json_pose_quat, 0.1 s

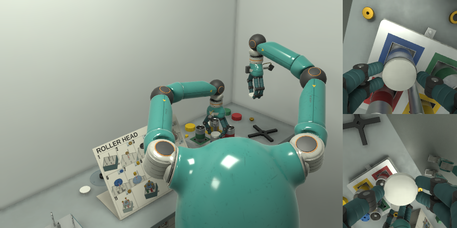R 547 -183 330, -2 -1 -100, -98 -19 3, 40, tips 0 -29 145, 12 28 147, -12 28 146. L 529 -10 139, 0 -1 -100, 51 86 -1, 43, tips 0 31 145, 12 -29 146, -12 -29 147. Base. Camera -874 191 979, 89 0 -46, -1 -100 -4
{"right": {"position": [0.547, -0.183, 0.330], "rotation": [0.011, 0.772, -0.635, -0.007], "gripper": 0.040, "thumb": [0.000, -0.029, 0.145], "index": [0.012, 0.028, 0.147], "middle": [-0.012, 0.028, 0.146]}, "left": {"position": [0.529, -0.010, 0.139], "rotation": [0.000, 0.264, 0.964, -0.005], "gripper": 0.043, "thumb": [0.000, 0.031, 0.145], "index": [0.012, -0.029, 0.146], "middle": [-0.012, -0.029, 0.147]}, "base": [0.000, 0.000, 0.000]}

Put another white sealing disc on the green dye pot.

{"right": {"gripper": 0.024, "thumb": [0.000, -0.018, 0.142], "index": [0.012, 0.021, 0.145], "middle": [-0.012, 0.018, 0.143]}, "left": {"position": [0.529, -0.010, 0.161], "rotation": [0.000, 0.265, 0.964, -0.005], "gripper": 0.045, "thumb": [0.000, 0.030, 0.145], "index": [0.012, -0.030, 0.146], "middle": [-0.012, -0.030, 0.147]}}
